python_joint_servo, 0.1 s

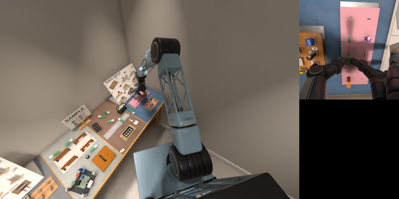R joints 4 53 12 92 -13 35 -25, 791 72 66, 2 4 -100, 77 64 4, 7, tips 0 -18 175, 30 109 169, 0 13 177, -30 108 170. Torso joints 599. Base. Camera 14 183 924, 62 -17 -77, -26 -97 0
arm.servo_j([0.061, 0.924, 0.212, 1.598, -0.235, 0.619, -0.438])
arm.gripper.move(0.007)
arm.move_thumb(0.000, -0.018, 0.175)
arm.move_index(0.030, 0.109, 0.169)
arm.move_middle(0.000, 0.013, 0.177)
arm.move_ring(-0.030, 0.108, 0.170)
torso.move(0.599)
base.move(0.000, 0.000, 0.000)

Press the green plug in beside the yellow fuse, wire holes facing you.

arm.servo_j([0.031, 0.889, 0.158, 1.622, -0.170, 0.624, -0.279])
arm.gripper.move(0.000)
arm.move_thumb(0.000, -0.005, 0.170)
arm.move_middle(0.000, -0.008, 0.168)
arm.move_ring(-0.030, 0.109, 0.169)
